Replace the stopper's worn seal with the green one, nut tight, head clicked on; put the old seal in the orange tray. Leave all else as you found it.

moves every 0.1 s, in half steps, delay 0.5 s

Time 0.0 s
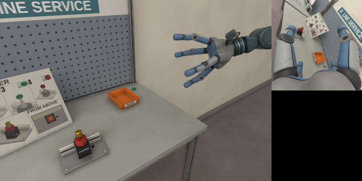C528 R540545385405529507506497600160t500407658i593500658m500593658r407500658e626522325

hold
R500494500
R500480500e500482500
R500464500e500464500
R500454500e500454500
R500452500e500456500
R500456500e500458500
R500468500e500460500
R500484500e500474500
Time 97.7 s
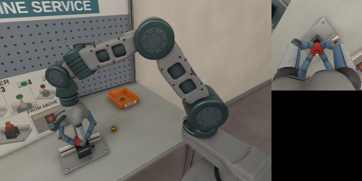C528 R443607360501600500463500593034t500474657i528500657m500527657r475500657e510518355

R496498499500608500500
R496498499500608500500
R496498501500600500500
R498498502500564500500
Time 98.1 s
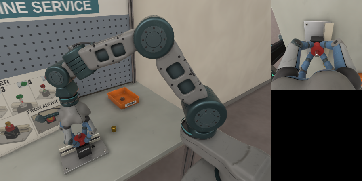C528 R443607359500600500540500592034t500474657i528500657m500527657r475500657e510517354

hold
hold
Ri453499467m501456469r544499467
Rt500525487i463499478m501465479r535499478
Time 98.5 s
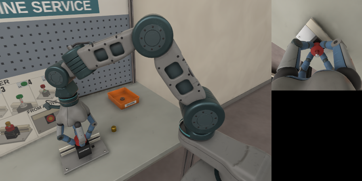C528 R443607359500600500593500537034t500474657i528500657m500527657r475500657e509516353

R498498502500498500500t500509496i486500494m500487494r513500494
R498498502500492500500t500499500i501500500m500501500r499500500
R498498502500476502500t500497500i503500500m500503500r497500500
R498498502500458502500t500495500i505500500m500505500r495500500
R500498500500430500500t500489500i509500500m500510500r489500500
R500500500500406500500t500491500i507500500m500511500r489500500
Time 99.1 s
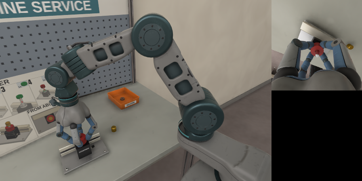C528 R443607359500600500596500528035t500474657i528500658m500528657r474500657e509516352

R500500500500394500500t500495500m500505500r493500500
R502500500500392500500t500499500m500500501r498500500e505510511
R500500500500392500500m500498500r501500500
R502500502500392500500
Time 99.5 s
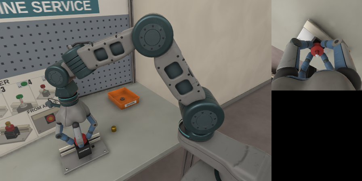C528 R442607359500600500583500555047t500468657i533500658m500533657r468500657e510516353

R500500500500392500500m500499500
R500500500500394500500
R500500500500394500500
R500500500500392500500
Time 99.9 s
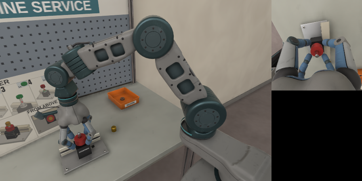C528 R443607360500600500519500598057t500463657i538500658m500538658r462500658e510518354

R500500500500392500500
R500500500500394500500
R500500500500394500500
R500500500500394500500
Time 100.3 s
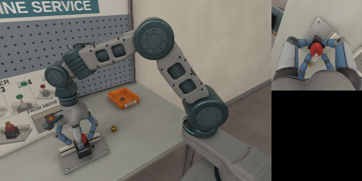C528 R442607360500600500444500583056t500463657i538500658m500538658r462500658e510519355

R502500500500392500500
R502500500500392500500
R500500500500392500500
R500500500500394500500e503508504
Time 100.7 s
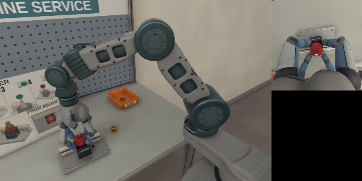C528 R442607359500600500402500518056t500463657i538500658m500537658r462500658e511519355

R500500500500394500500
R500498500500392500500
R500498500500392500500
R500500500500394500500
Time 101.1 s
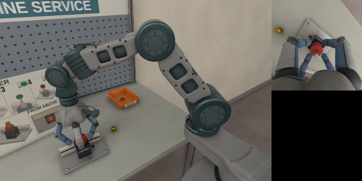C528 R443607360500600500418500443056t500463657i538500658m500537658r462500658e511520356

R500500500500394502500
R500500500500392502500
R500500500500392500500
R500500500502400500500
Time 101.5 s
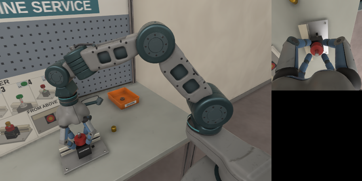C528 R442607360500600500483500401056t500463657i538500658m500537658r462500658e511521357

R500500498500436500500
hold
hold
hold
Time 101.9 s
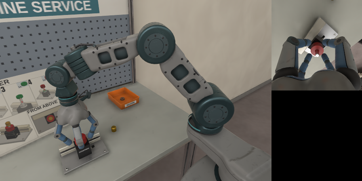C528 R442607360500600500558500419056t500463657i538500658m500537658r462500658e511522357

R500500500500502502500t500512500i487500500m500488500r512500500
R500500500500508502500
R500500500500524500500t500512500i487500500m500488500r512500500
R500500500500542498500t500506497i488500495m500489495r511500495e500508502
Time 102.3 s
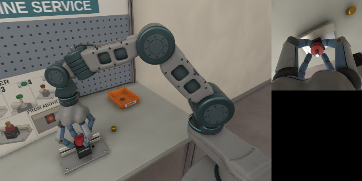C528 R442607359500600500579499438056t500463657i538500658m500537658r462500658e511522357

R500500500500570500500t500515492i473500485m500474486r524500487
R500500500500594500500t500525485i459500473m500461474r537500475
R500498500500604500500t500527484i457500470m500458471r540500472
R500498498500606500500t500527483i456500469m500457470r541500471
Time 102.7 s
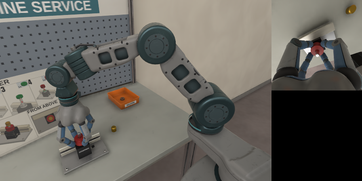C528 R442607360500600500573500432038t500472658i530500659m500529658r472500658e512522357

R500496498500608500500i456500468m500457469
R500496498500608500500t500527484
R500496498500608500500
R498496498500608500500
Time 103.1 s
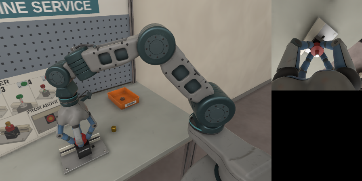C528 R442608360500600500521500402034t500474656i528500657m500527657r474500656e512522357

R498496498500608498500
R498496498500606498500
R498496498500606500500
R498496498500608500500e500500500
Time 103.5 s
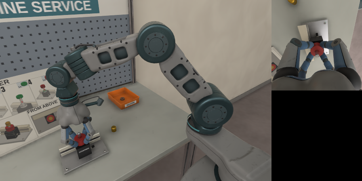C528 R443608360500600500444499417034t500474655i527500657m500527657r474500656e512521357

R498496498500608500500
R496496497500606500500
R496496497500608500500
R496496497500608500500
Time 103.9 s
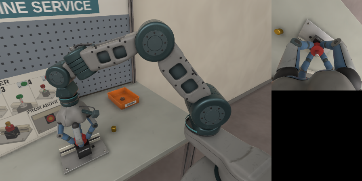C528 R443608360500600500402500481034t500474655i527500657m500527657r474500656e511520356

R496496497500608500500
R496496497500608500500
R496496499498606500500
R496496499498606502500
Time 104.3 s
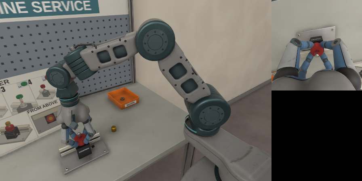C528 R443608360500600500418500557034t500474655i527500657m500527657r474500656e511519356

R496496499500608502500
R496496499500608500500e498500500
R496496499500608500500
R496496499500608502500
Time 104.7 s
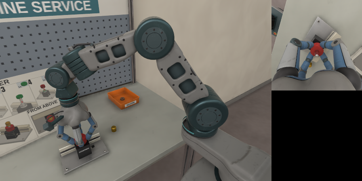C528 R443608360500600500482500598034t500474655i527500657m500527657r474500656e510518354

R496496499500608502500
R498496500500600502500
R498496500500564502500
hold
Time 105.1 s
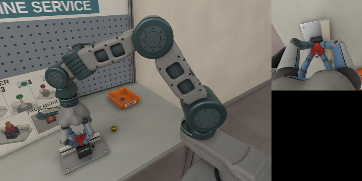C528 R443608359501600500557499582034t500474655i527500657m500527657r474500656e510517354

hold
hold
R498496500500498500500t500514493i475500487m500476487r523500488
R498496500500492500500t500499500i499500500m500499500r499500500
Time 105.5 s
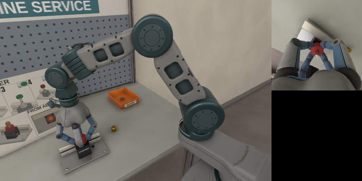C528 R443608359500600500596500529034t500474655i527500657m500527657r474500656e509516353

R498496500500478502500t500498500i502500500m500502500r498500500
R498496500500458502500t500496500i504500500m500504500r496500500
R500498500500426502500t500492500i508500499m500507499r492500500
R500500502500400500500t500492501i509500499m500507499r490500500
R502500502500388500500i506500500m500506500r493500501
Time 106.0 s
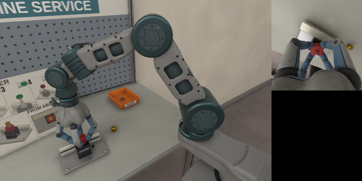C528 R443608359501600500596499528035t500473656i528500657m500527657r474500656e509516352

R500500500500386500500m500503501
R500500500500386500500t500499501i500500501
R502500500500386500500t500499501e503512510
R502500500500388500500i499500500
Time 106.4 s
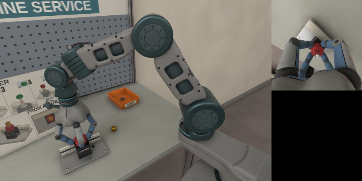C528 R442607359500600500577500564048t500467656i534500657m500534657r468500657e510517353

R502500502500388500500
R500500500500386500500
R500502500500386500500
R500500500500386500500
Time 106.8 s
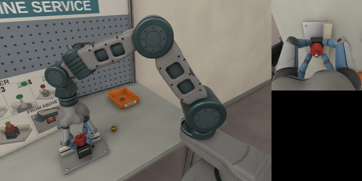C528 R442607359500600500504500600056t500463657i538500658m500538658r462500658e510518354

R500498500500388500500
R500498500500388500500
R500500500500386500500
R500500500500386500500
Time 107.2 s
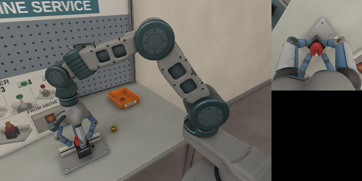C528 R442607359500600500428500570056t500463658i537500657m500538658r462500658e511519355

R500500500500386500500
R500500500500386500500
R500500498502386500500
R500500500502388500500e504512503
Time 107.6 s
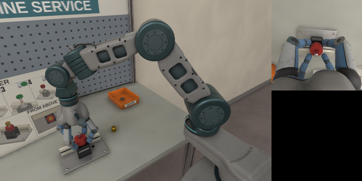C528 R442607360500600500400500494056t500463658i537500657m500538658r462500658e511520356

R500500500500388500500
R502500500500386500500
R500500498500386502500
R500500500500386500500
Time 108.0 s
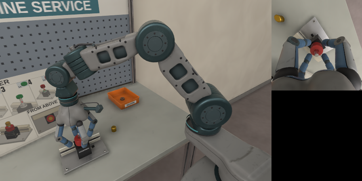C528 R442607360500600500438500421056t500463658i537500657m500538658r462500658e511521356

R502500502500394500500
R500500500500434500500
R500500500500476500500
hold
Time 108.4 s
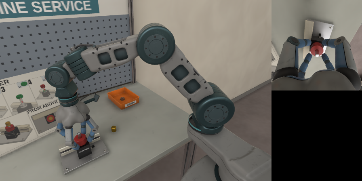C528 R442607359500600500517500401056t500463658i537500657m500538658r462500658e512522357

R500500500
Rt500506500i494500500m500494500r506500500
R500500500500502500500t500512500i488500500m500488500r512500500
R500500500500508500500t500512500i488500500m500488500r512500500
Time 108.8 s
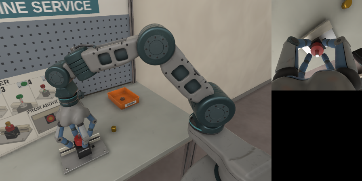C528 R443607359500600500570500429056t500463658i537500657m500538658r462500658e512523357

R500500500500522500500t500504498i495500498m500494498r506500498
R500500498500542500500t500512494i480500491m500480491r519500491
R500500498500572500500t500521488i467500480m500467480r532500481
R500498500500600500500t500523488i464500479m500466480r533500480
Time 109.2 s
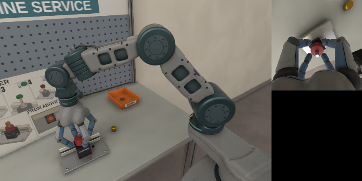C528 R443608359500600500570500429047t500468658i533500657m500533658r467500658e512523357

R500498500500612500500t500525486i461500475m500463476r536500477
R500496500500614500500t500528485i458500472m500460473r540500473
R500496498500614500500t500529483i456500469m500458470r541500471e500500500
R500496498500614500500
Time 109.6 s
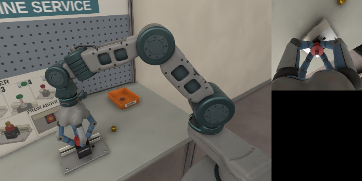C528 R443608360500600500545500410035t500473656i528500657m500527657r474500656e511522357

R500496498500612500500m500458471
R498496498500614500500
R498496498500614500500
R498496498500614500500
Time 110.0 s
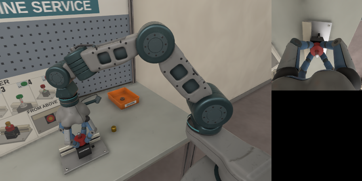C528 R443608360500600500464500407034t500473656i527500656m500527656r474500656e511521357

R498496498500614500500
R498496498500612500500
R498496498500612500500
R498496498500614500500e498500500
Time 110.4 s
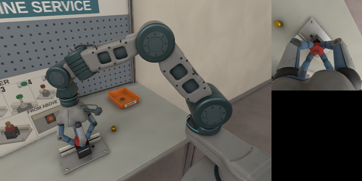C528 R443608360500600500407500464034t500473656i527500656m500526656r474500656e511520356

R498496498500614500500
R496496497500614500500
R496496497500614500500
R496496497500614500500
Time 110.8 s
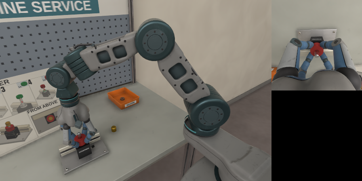C528 R443608360500600500411500545034t500473656i527500656m500526656r474500656e511519355

R496496497500614502500
R496496499500614502500
R496496499500614502500
R496496499500614500500
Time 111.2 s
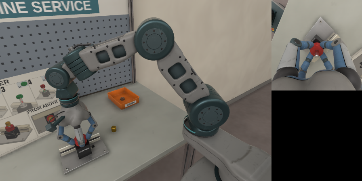C528 R443608360500600501474500597034t500474656i527500656m500527656r474500656e510518355

R496496499500614500500t500528484i457499469m501458470r541499471
R496496499500606502500
R498496500500566502500
R498496500500524502500
